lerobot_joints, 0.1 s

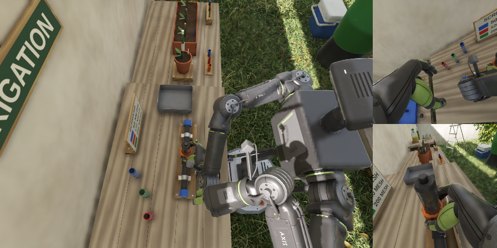R joints 94 -18 -117 65 -99 116 31, 495 -3 110, 62 -33 -71, -46 -89 1, 53, tips 15 12 124, 24 79 125, 6 81 125, -10 40 64, -21 39 58. L joints 116 54 -74 119 85 -105 71, 418 219 363, 0 0 -100, -99 -17 0, 68, tips 15 -6 125, 24 -88 126, 7 -88 125, -10 -40 66, -22 -39 59. Torso joints 403. Base. Camera 504 276 983, -1 -44 -90, -100 1 1
{"right_j1.pos": 93.7, "right_j2.pos": -17.9, "right_j3.pos": -117.3, "right_j4.pos": 64.9, "right_j5.pos": -98.8, "right_j6.pos": 116.3, "right_j7.pos": 30.6, "right_grip.pos": 55, "right_thumb_x.pos": 15.3, "right_thumb_y.pos": 12.1, "right_thumb_z.pos": 124.3, "right_index_x.pos": 23.5, "right_index_y.pos": 79.4, "right_index_z.pos": 125.2, "right_middle_x.pos": 6.3, "right_middle_y.pos": 80.5, "right_middle_z.pos": 125.2, "right_ring_x.pos": -9.7, "right_ring_y.pos": 40.5, "right_ring_z.pos": 64.4, "right_little_x.pos": -21.3, "right_little_y.pos": 39.4, "right_little_z.pos": 57.9, "left_j1.pos": 115.9, "left_j2.pos": 53.7, "left_j3.pos": -74.1, "left_j4.pos": 118.7, "left_j5.pos": 84.9, "left_j6.pos": -104.6, "left_j7.pos": 71.0, "left_grip.pos": 71, "left_thumb_x.pos": 15.2, "left_thumb_y.pos": -5.6, "left_thumb_z.pos": 124.8, "left_index_x.pos": 23.6, "left_index_y.pos": -88.4, "left_index_z.pos": 125.7, "left_middle_x.pos": 6.6, "left_middle_y.pos": -88.2, "left_middle_z.pos": 125.3, "left_ring_x.pos": -9.9, "left_ring_y.pos": -40.2, "left_ring_z.pos": 66.1, "left_little_x.pos": -21.6, "left_little_y.pos": -39.4, "left_little_z.pos": 59.2, "t1.pos": 403.4, "forward.pos": 0.0, "left.pos": 0.0, "turn_left.pos": 0.0}

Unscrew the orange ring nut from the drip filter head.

{"right_j1.pos": 95.1, "right_j2.pos": -16.2, "right_j3.pos": -117.6, "right_j4.pos": 70.7, "right_j5.pos": -100.4, "right_j6.pos": 114.5, "right_j7.pos": 30.1, "right_grip.pos": 39, "right_thumb_x.pos": 16.3, "right_thumb_y.pos": 36.1, "right_thumb_z.pos": 120.3, "right_index_x.pos": 22.5, "right_index_y.pos": 68.7, "right_index_z.pos": 123.4, "right_middle_x.pos": 5.5, "right_middle_y.pos": 68.8, "right_middle_z.pos": 122.3, "right_ring_x.pos": -9.7, "right_ring_y.pos": 40.5, "right_ring_z.pos": 61.4, "right_little_x.pos": -20.3, "right_little_y.pos": 39.4, "right_little_z.pos": 54.9, "left_j1.pos": 116.0, "left_j2.pos": 53.7, "left_j3.pos": -74.1, "left_j4.pos": 118.7, "left_j5.pos": 85.0, "left_j6.pos": -104.7, "left_j7.pos": 71.1, "left_grip.pos": 71, "left_thumb_x.pos": 15.2, "left_thumb_y.pos": -5.4, "left_thumb_z.pos": 124.7, "left_index_x.pos": 23.6, "left_index_y.pos": -88.6, "left_index_z.pos": 125.7, "left_middle_x.pos": 6.8, "left_middle_y.pos": -88.2, "left_middle_z.pos": 125.3, "left_ring_x.pos": -10.1, "left_ring_y.pos": -40.3, "left_ring_z.pos": 66.5, "left_little_x.pos": -21.4, "left_little_y.pos": -39.5, "left_little_z.pos": 59.1, "t1.pos": 403.4, "forward.pos": 0.1, "left.pos": 0.1, "turn_left.pos": 0.0}
